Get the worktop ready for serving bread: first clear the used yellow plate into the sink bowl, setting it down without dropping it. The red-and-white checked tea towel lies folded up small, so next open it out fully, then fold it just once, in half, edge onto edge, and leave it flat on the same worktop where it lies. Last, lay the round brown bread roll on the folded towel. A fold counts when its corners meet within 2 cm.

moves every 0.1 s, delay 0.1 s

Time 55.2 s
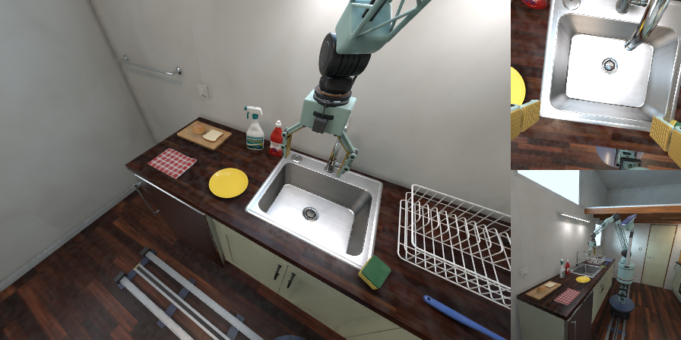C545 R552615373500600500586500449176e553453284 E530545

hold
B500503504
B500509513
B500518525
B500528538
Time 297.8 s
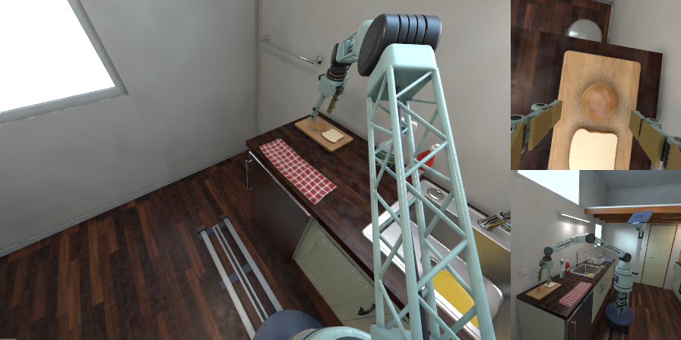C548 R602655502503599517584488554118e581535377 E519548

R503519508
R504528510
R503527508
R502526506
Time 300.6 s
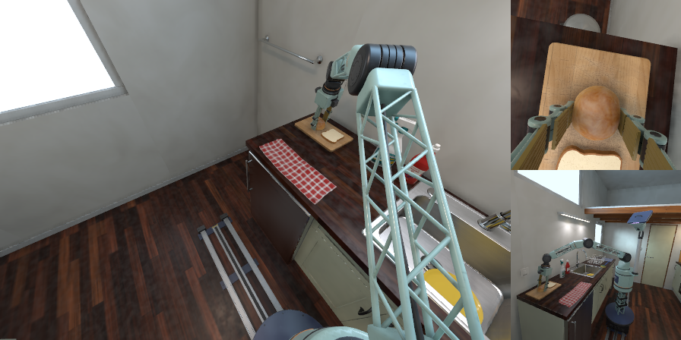C548 R604674507504598517583488554076e582550383 E519548

hold
R500493500
R500482500
R500474500
R500473500
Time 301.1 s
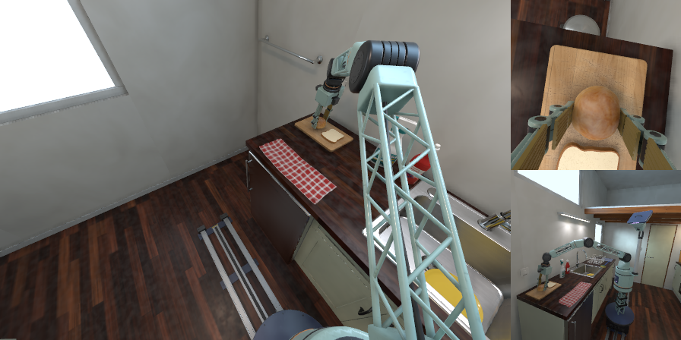C548 R604667507504598518583487554075e582547382 E519548

R500480500
hold
hold
hold
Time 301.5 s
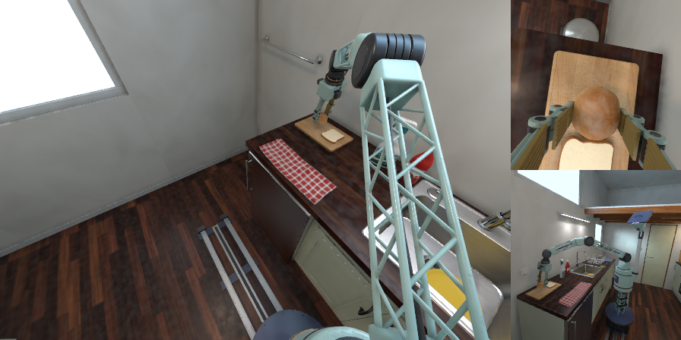C548 R604662507504598517583488554075e582544381 E519548

hold
hold
R500500500
R496498493
R489496482
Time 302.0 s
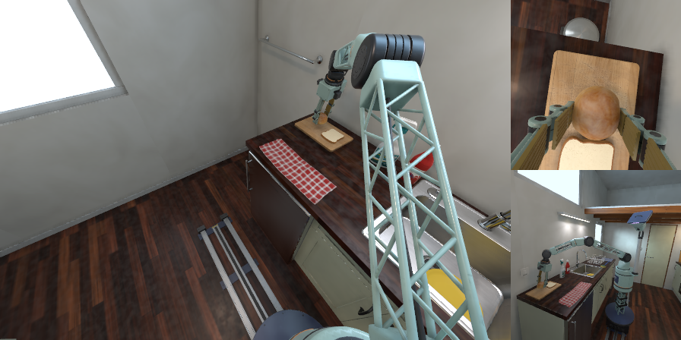C548 R604662506504598517583488554075e582543380 E519548

R481491471
R475489462
R472490456
R471491454
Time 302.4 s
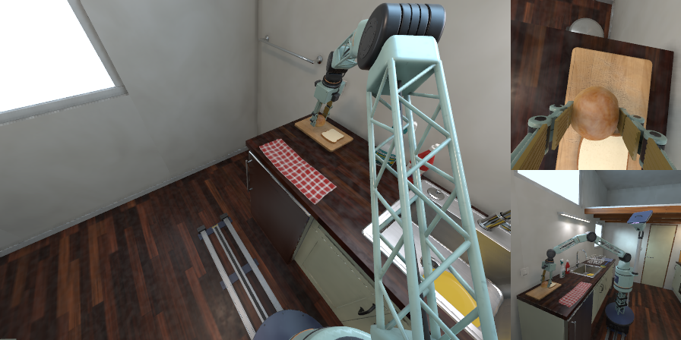C548 R595660493504598519584487553075e576522371 E519548

R471494454
R471499455
R471503455
R471505455
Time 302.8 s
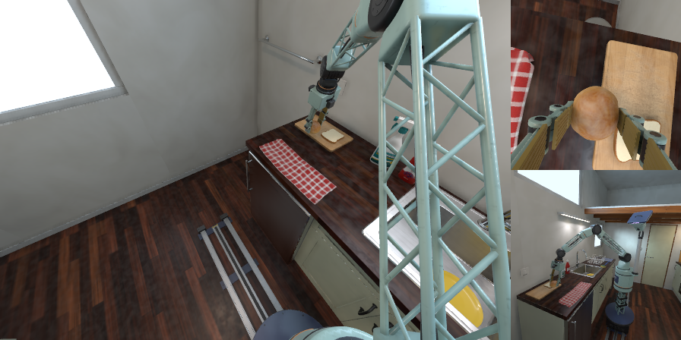C548 R583658474504598520583486553075e569505361 E519548

R471505455
R471505455
R471505456
R471505456
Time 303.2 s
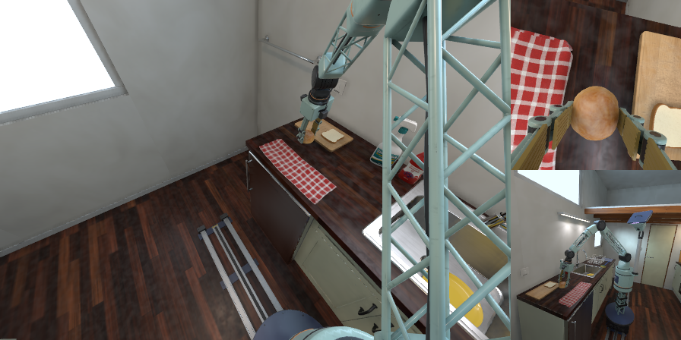C548 R572660457504598520583486553075e564496354 E519548

R471505455
R471506455
R473509459
R478516466
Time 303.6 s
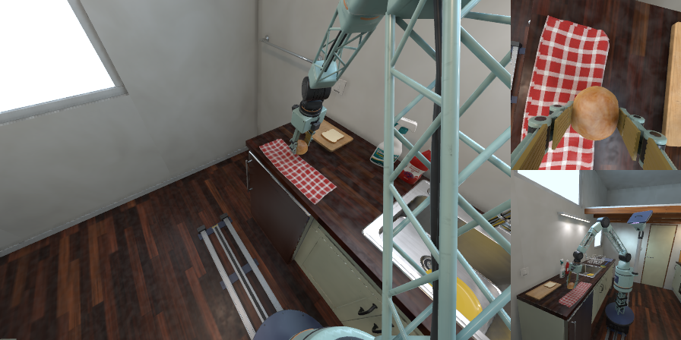C548 R558663435504598519583486553075e555486346 E519548

R485524477
R493529489
R498527498
R500520500
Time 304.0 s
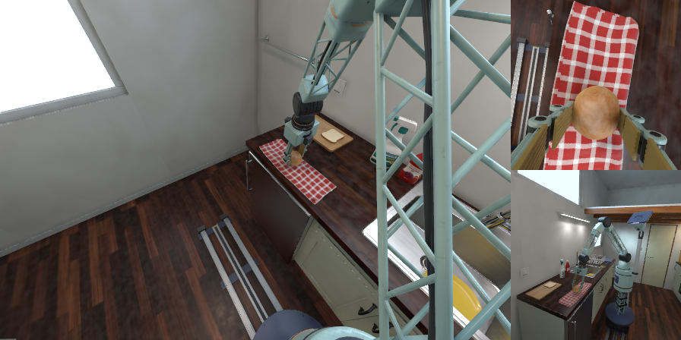C548 R553673427504598518583487553075e552491349 E519548

R500511500
hold
hold
hold
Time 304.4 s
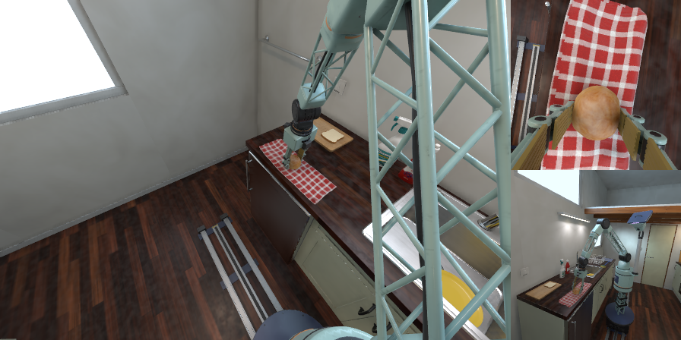C548 R553677427504598517583487554075e552493351 E519548

R500500500500500500516
hold
hold
hold
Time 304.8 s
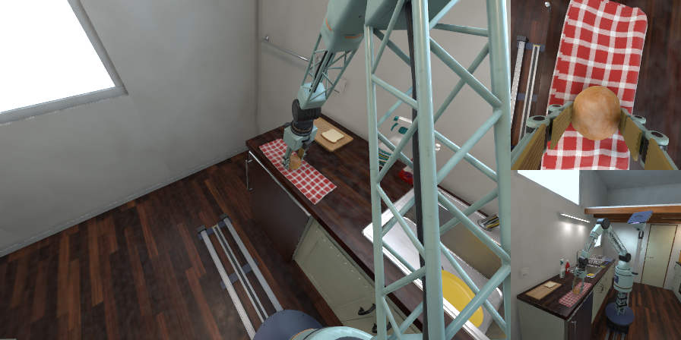C548 R553677427504598517583487554084e552493351 E519548

hold
hold
R500500500500500500516
hold
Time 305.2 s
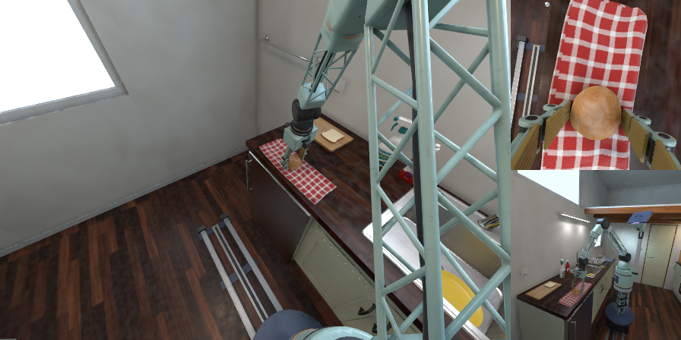C548 R553677427504598517583487554100e552493351 E519548

hold
hold
R500499500500500500508
R500498500
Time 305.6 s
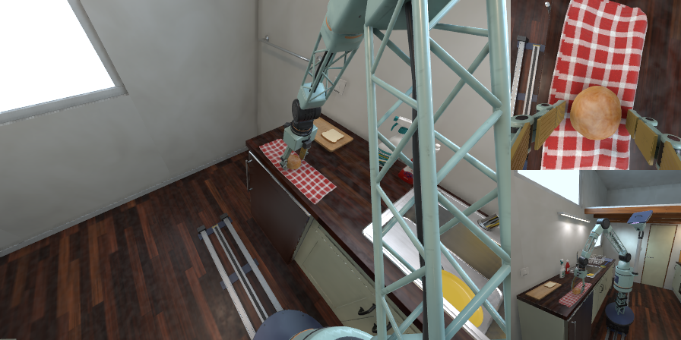C548 R553677427504598517583487554110e552493351 E519548

R500491499
R500479498
R499468496500500500503
R499461496
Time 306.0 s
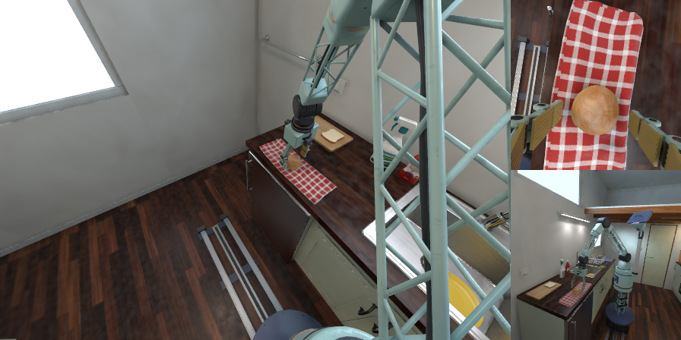C548 R553669426504598518584487554118e552487346 E519548

R498459493499500500505
R496457490
R494455485499500500510
R491455480
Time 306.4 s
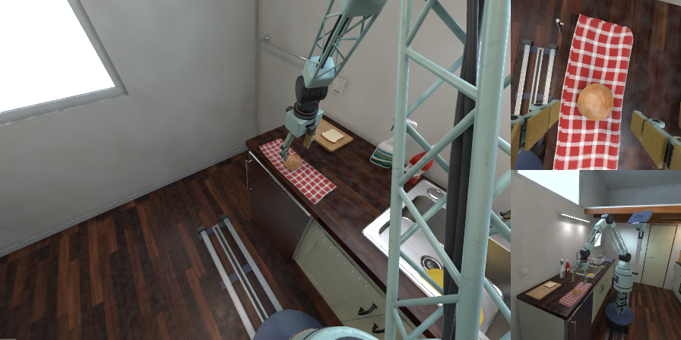C548 R551653423504598518584487553126e552478337 E519548

R490455475499500500512
R489455474
R490459476499500500508
R491467480
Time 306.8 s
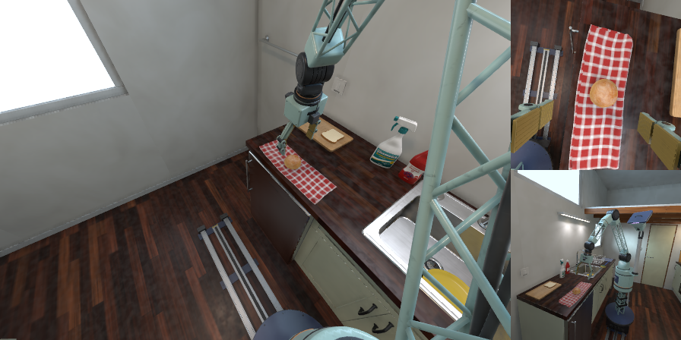C548 R547633412504598519584487553147e550465319 E519548

R494479487
R498491494
hold
hold
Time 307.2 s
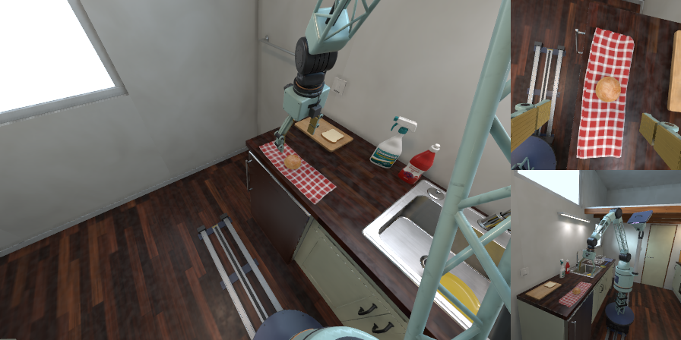C548 R545626407504598518583487554150e549459309 E519548

hold
hold
hold
hold
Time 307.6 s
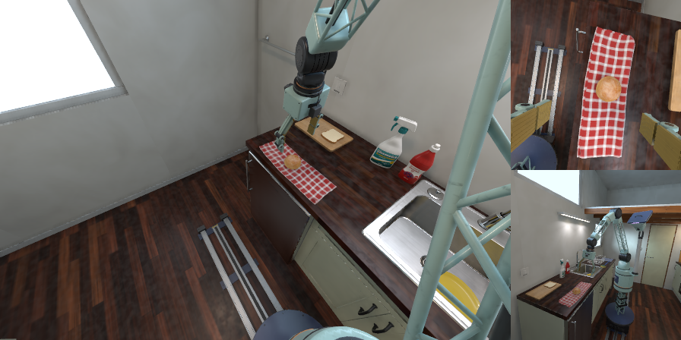C548 R545626407504598517583488554150e550459309 E519548

hold
hold
hold
hold
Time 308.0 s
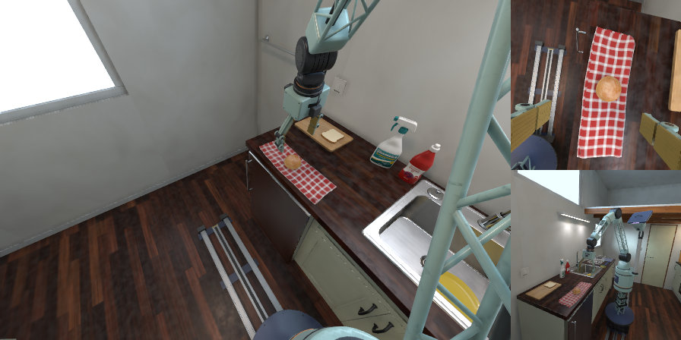C548 R545626407504598517583488554150e550459310 E519548

done
